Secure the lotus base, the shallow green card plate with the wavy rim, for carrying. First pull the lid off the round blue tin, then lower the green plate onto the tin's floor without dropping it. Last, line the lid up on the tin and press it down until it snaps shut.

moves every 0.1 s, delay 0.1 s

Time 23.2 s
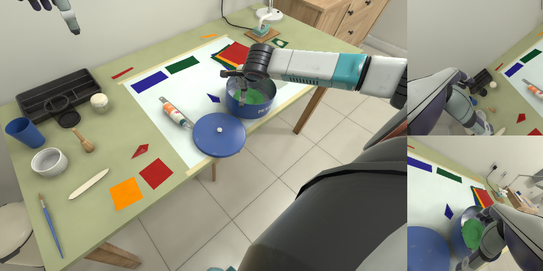C554 R529628386500600501505499600093t515486620i521602619m504604622r488606619l471601599e595560316 L438543349500600500562500421093t515510622i521397619m504395623r487394619l472398598e404517266

R470504457t500505502i500491502m500490500r500490501l501493503
R471511459t500508502m500490500r500490500l500497502e490522495
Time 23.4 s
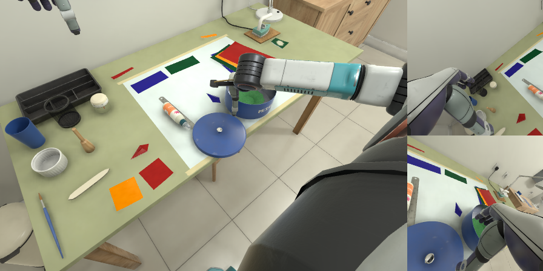C554 R522629377500600501505499600093t515488621i521596621m504597622r488599619l472596601e594564315 L438543349500600500562500421093t515510622i521397619m504395623r487394619l472398598e404517266

R477523467t500510502i500498501m500489501r500490500
R484531478t500510501i500498501m500489501r500490500
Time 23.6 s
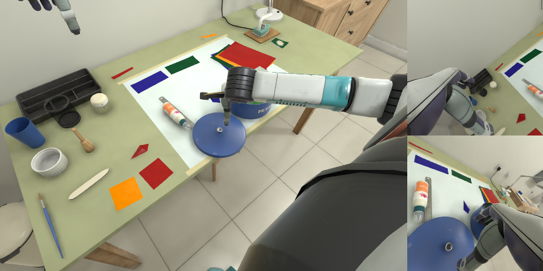C554 R517634369500600500505500600083t515494622i521594622m504591623r488592619l472595602e592569314 L438543349500600500562500421093t515510622i521397619m504395623r487394619l472398598e404517266

R492528488t500510500i500495501m500489500r500490500l500497501
R497519496t500510500i500492501m500489500r500489500l500494502
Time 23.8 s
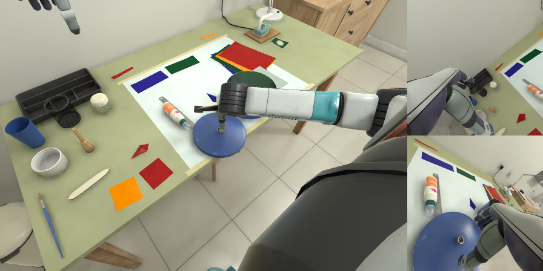C554 R515640366500600500505500600072t515500622i521592622m504583623r488586619l472594602e589574311 L438543349500600500562500421093t515510622i521397619m504395623r487394619l472398598e404517266

R499511499t500510500i500490501r500489500l500492503
Rt500510500i500490501m500495500r500495500l500495502
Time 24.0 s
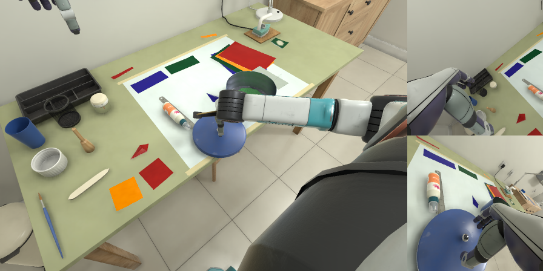C554 R514643366500600500505500600060t515506622i521586623m504577623r488579619l472589604e589576311 L438543349500600500562500421093t515510622i521397619m504395623r487394619l472398598e404517266

R501501500t500509500i500489500m500496500r500495500l501496502
R501500500t500509500i500491500l501494502
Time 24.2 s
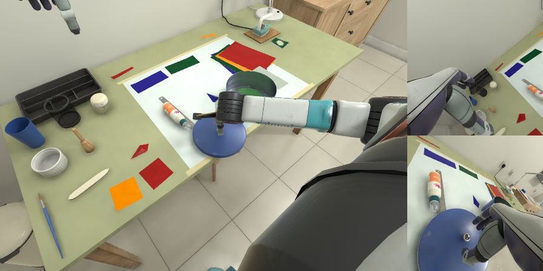C554 R515643366500600500505500600049t515512622i521579623m504575623r488576619l472587605e589576311 L438543349500600500562500421093t515510622i521397619m504395623r487394619l472398598e404517266

Rt500509500l500492502
Rt500499499i500496499m500499499l500491502
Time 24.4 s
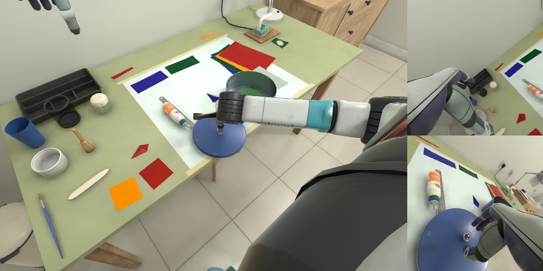C554 R515643366500600500505500600041t515518623i521574623m504573623r488574620l472582606e589576310 L438543348500600500562500421093t515510622i521397619m504395623r487394619l472398598e404517265

Rt500502499i500495499m500498499
Rt500498500i500500499m500501500l501500500
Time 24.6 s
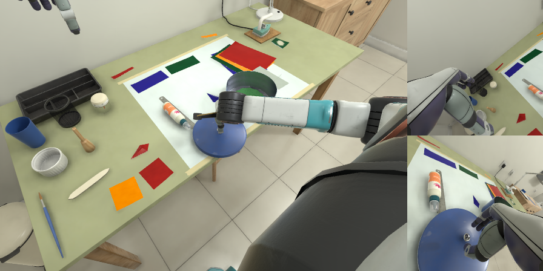C554 R515643366500600500505500600040t515517622i521571623m504572622r488574620l472577607e588576311 L438543349500600500562500421093t515510622i521397619m504395623r487394619l472398598e404517266

Rt500501500i500502500m500501500l500499500 L500500501
Rt500503500
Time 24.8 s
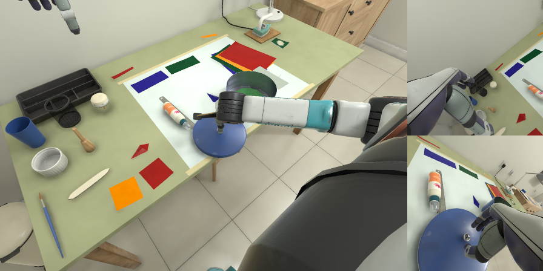C554 R515643366500600500505500600040t515518622i521572622m504573623r488574620l473577607e589576311 L438543349500600500562500421093t515510622i521397619m504395623r487394619l472398598e404517265

Rm500499500
R500502499t500502500i500501500r500498500l500497500
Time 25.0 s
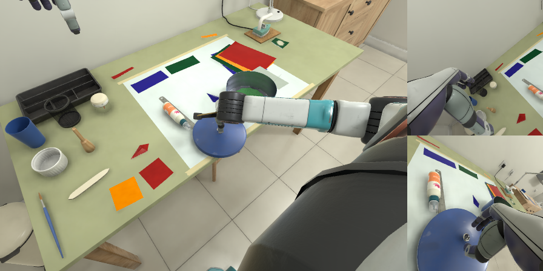C554 R515643366500600500505500600038t515520622i521573622m504573623r488574620l472576607e589576311 L438543349500600500562500421093t515510622i521397619m504395623r487394619l472398598e404517266

R500506500t500504500i500497500m500498500r500497500
R499511500t500504499i500500501m500499500
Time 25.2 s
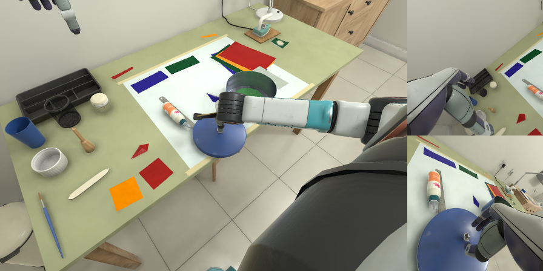C554 R515645366500600500505500600036t515521622i521573622m504572623r488572619l472574607e588576310 L438543349500600500562500421093t515510622i521397619m504395623r487394619l472398598e404517266

R499515500t500511498i500496500m500498500
R499516500t500501500i500499500m500499500
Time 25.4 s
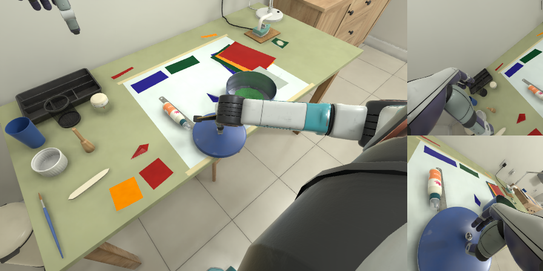C554 R515648366500600500505500600031t515526621i521572623m504571623r488571619l472573607e587578310 L438543349500600500562500421093t515510622i521397619m504395623r487394619l472398598e404517266

R499513500t500501500i500497500
R500507500t500497501i500500501l500499500
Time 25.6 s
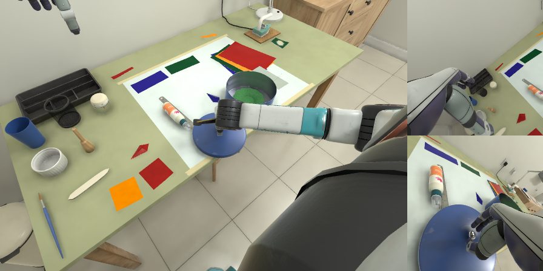C554 R514651366500600500505500600029t515526621i521570623m504571623r488571619l472573607e586580309 L438543349500600500562500421093t515510622i521397619m504395623r487394619l472398598e404517265

hold
Ri500501500
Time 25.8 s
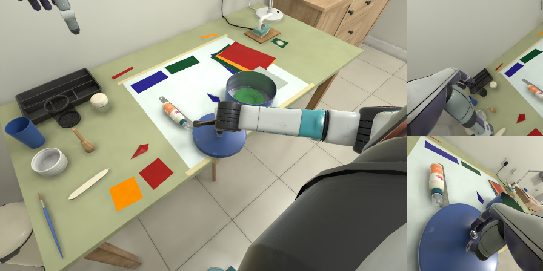C554 R514652366500600500505500600030t515525622i521570624m504571623r488571619l472572607e586580309 L438543349500600500562500421093t515510622i521397619m504395623r487394619l472398598e404517265

hold
R500500500i500500499l500501500
Rt500503500i500489498m500497500r500496500l500494500
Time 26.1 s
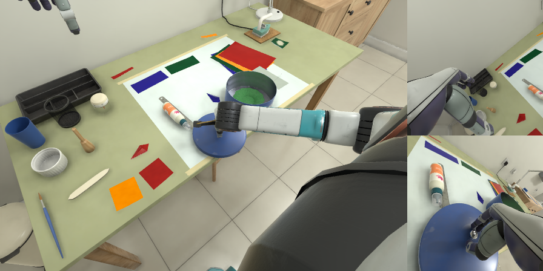C554 R514652366500600500505500600030t515525622i521571624m504571623r488571619l472572607e586580309 L438543349500600500562500421093t515510622i521397619m504395623r487394619l472398598e404517265

Rt500504500m500496500r500495500l500492500
Rt500504500i500495500m500496500r500495500
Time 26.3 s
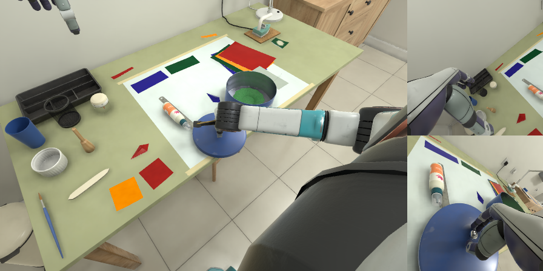C554 R514652367500600500505500600025t515526622i521565623m504569623r488569620l472569607e586580309 L438543349500600500562500421093t515510622i521397619m504395623r487394619l472398598e404517265

Rt500504500i500502501m500496500r500495500l500495500
Rt500504500i500505500m500496500r500495500
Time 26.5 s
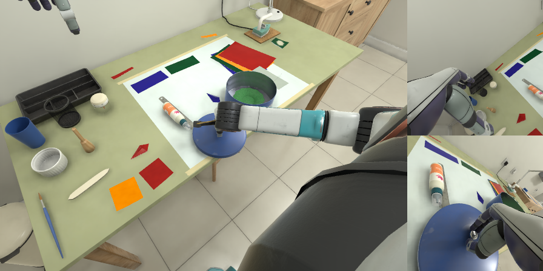C554 R514652367500600500505500600020t515529622i521562623m504566623r488566619l472565607e586580309 L438543349500600500562500421093t515510622i521397619m504395623r487394619l472398598e404517265

Rt500504500m500496500r500495500l500497500
Rt499499500i500502500m500496500r500495500l500497500
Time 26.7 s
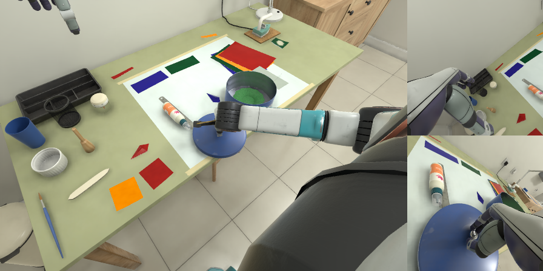C554 R514652367500600500505500600019t516531622i521565623m504564623r488562620l472563607e586580309 L438543349500600500562500421093t515510622i521397619m504395623r487394619l472398598e404517265

Rm500496500r500495500
Rt500504499i500495499m500500499r500498500
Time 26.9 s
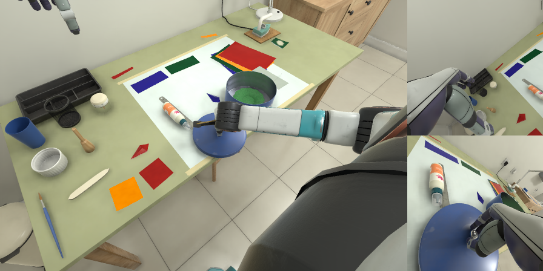C554 R514652367500600500505500600019t515530622i521566623m504562623r488559620l472561607e586580309 L438543349500600500562500421093t515510622i521397619m504395623r487394619l472398598e404517265

Rt501511497i500491499m500499499
Ri500493499
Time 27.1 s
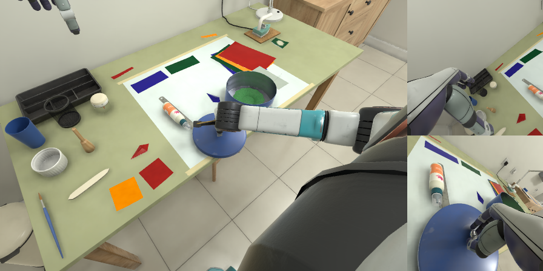C554 R514652367500600500505500600017t515531622i521564623m504562623r488558620l472560607e586580309 L438543349500600500562500421093t515510622i521397619m504395623r487394619l472398598e404517265

Ri500495499m500496499
Rt500509497i499494499
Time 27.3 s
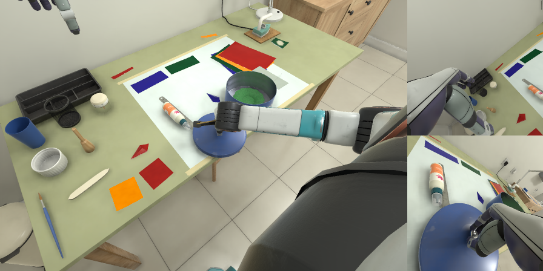C554 R514652367500600500505500600014t515533621i521562623m504563623r488558620l472560607e586580309 L438543349500600500562500421093t515510622i521397619m504395623r487394619l472398598e404517265

Rt501511496i499493498m500495498
hold
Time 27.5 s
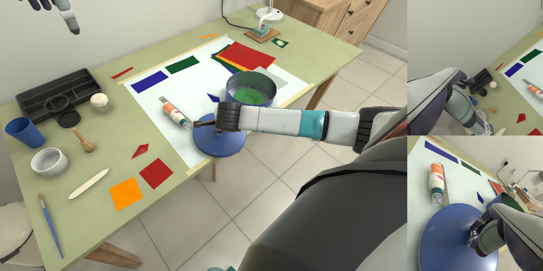C554 R514652367500600500505500600014t515533621i521562623m504562623r488558620l472560607e586580309 L438543349500600500562500421093t515510622i521397619m504395623r487394619l472398598e404517265

Rt501512496i500492498m500495498r500499500l500498500
hold
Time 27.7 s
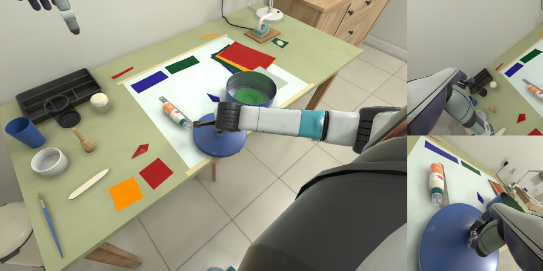C554 R514652367500600500505500600013t515534621i521562622m504562622r488558620l472560607e586580309 L438543349500600500562500421093t515510622i521397619m504395623r487394619l472398598e404517265

hold
hold
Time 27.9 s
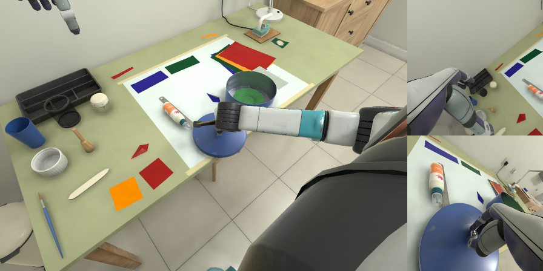C554 R514652367500600500505500600013t515533621i521561622m503562622r488557620l472558607e586580309 L438543349500600500562500421093t515510622i521397619m504395623r487394619l472398598e404517265

R500492500
R500483500
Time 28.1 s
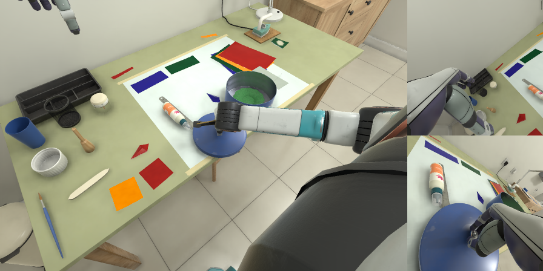C554 R514652366500600500505500600013t515533621i521561622m503562622r488557620l472558607e586580309 L438543349500600500562500421093t515510622i521397619m504395623r487394619l472398598e404517265

R501471500e507485508
R501461499t501513495e509479511
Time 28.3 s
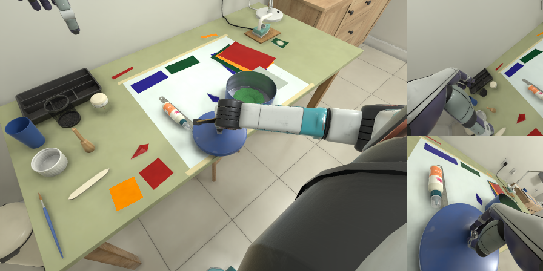C554 R514647366500600500505500600013t515533621i521561622m503561622r488557620l472558607e588577310 L438543349500600500562500421093t515510622i521397619m504395623r487394619l472398598e404517265

R501453502t501515495i499491498m501495499e510476512
R504452505t501517494i499490498m501494498e510475512
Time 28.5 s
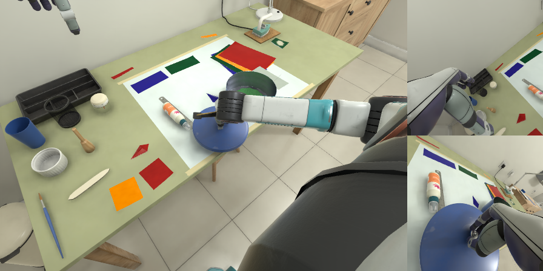C554 R514638367500600500505500600013t515534621i521561623m503562622r488557620l472558607e590572313 L438543349500600500562500421093t515510622i521397619m504395623r487394619l472398598e404517265

R512461517499500500500t501517493i499489497e511472512
R521473529498500500500t501518493e512470510
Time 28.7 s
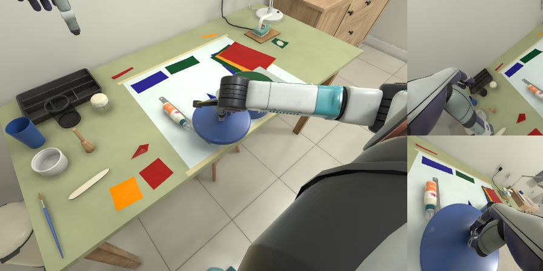C554 R516628368500600500505500600012t515534622i521561622m504562623r488557620l472558607e593566315 L438543349500600500562500421093t515510622i521397619m504395623r487394619l472398598e404517266

R527486537498500500500e509473508
R530495540498500500500
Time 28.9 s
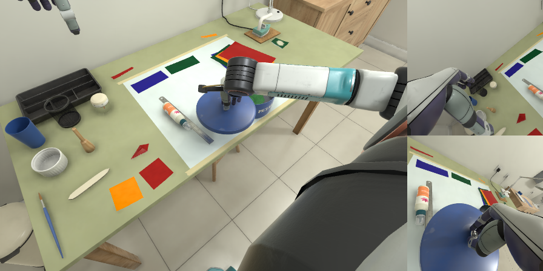C554 R521623376500600499505501600012t515534621i521561622m504562623r488557620l472558607e595559317 L438543349500600500562500421093t515510622i521397619m504395623r487394619l472398598e404517265

R531498540
R530499541499500500500
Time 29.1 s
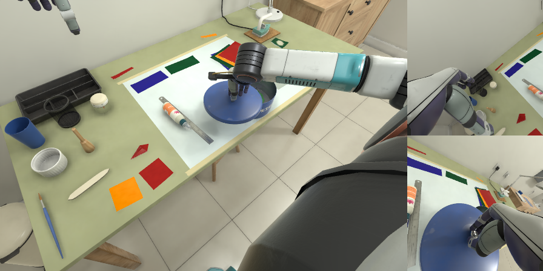C554 R528623385500600497505503600012t514534621i521561622m504562623r488557620l472558607e596556318 L438543349500600500562500421093t515510622i521397619m504395623r487394619l472398598e404517266

R530499541498500500500 L499500500
R528499541 L499500500
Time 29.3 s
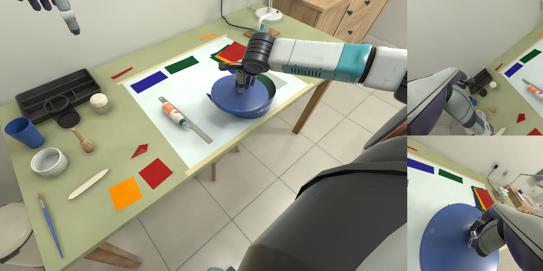C554 R535623394500600495505505600012t514534621i521561622m504562623r488557620l472558607e596555319 L438543349500600500562500421093t515510622i521397619m504395623r487394619l472398598e404517265

R527499538499500500500
R524502532
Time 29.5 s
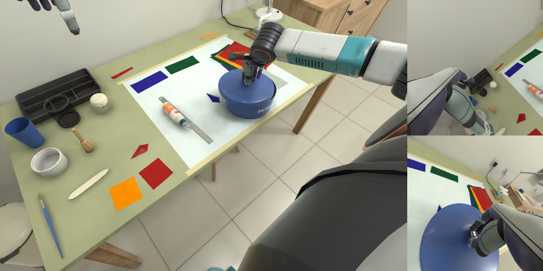C554 R541623403499600494505506600012t514534621i521561622m504562623r488557620l472558607e594556320 L438543349500600500562500421093t515510622i521397619m504395623r487394619l472398598e404517265

R516506521
R508510509500500500500
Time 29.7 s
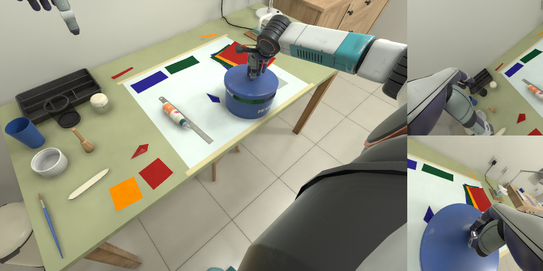C554 R546624409499600493505507600012t514534621i521561622m504562623r488557620l472558607e592557321 L438543349500600500562500421093t515510622i521397619m504395623r487394619l472398598e404517265

R503507502
Rt503517493m500493497
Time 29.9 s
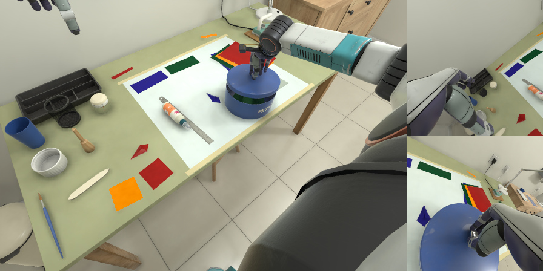C554 R547626410499600493504507600012t514534621i521561622m504562623r488557620l472558607e591559321 L438543349500600500562500421093t515510622i521397619m504395623r487394619l472398598e404517265

hold
hold
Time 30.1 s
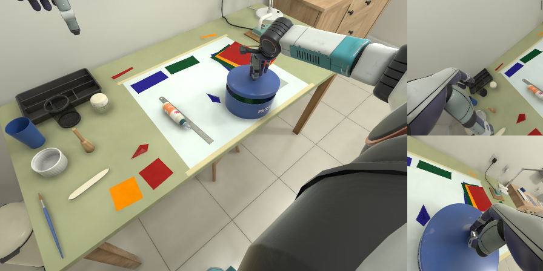C554 R547626410499600493505507600012t515534621i521561622m504561623r488557620l472558607e591559321 L438543349500600500562500421093t515510622i521397619m504395623r487394619l472398598e404517265

R500503501499501499500
R499507502498500499500
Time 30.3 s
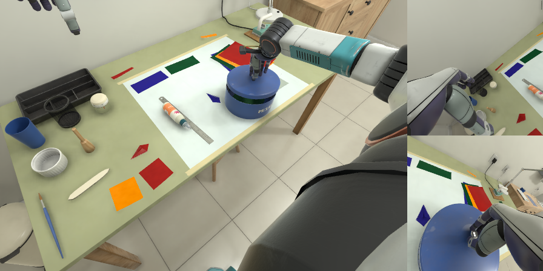C554 R547626410500600493505507600012t515534621i521561622m503561622r488557620l472558607e590559322 L438543349500600500562500421093t515510622i521397619m504395623r487394619l472398598e404517265

R499508501498500500500
R499508499
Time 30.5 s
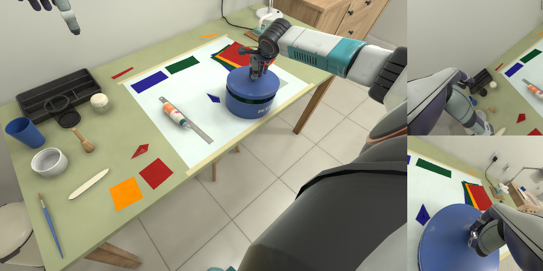C554 R547629411500600491505509599012t515534621i521561623m503561622r488557620l472558607e589561322 L438543349500600500562500421093t515510622i521397619m504395623r487394619l472398598e404517265

R500505498 L500499499
R500502497
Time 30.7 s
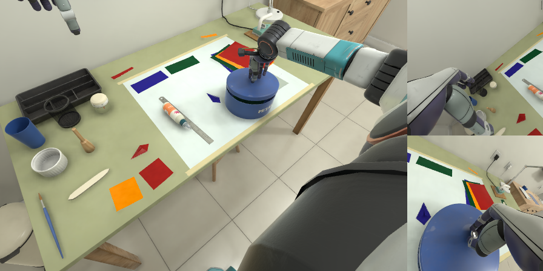C554 R547630411500600491505509599012t515534621i521561623m503561622r488557620l472558607e588562322 L438543349500600500562500421093t515510622i521397619m504395623r487394619l472398598e404517265

R500500496
R500500496501500500500
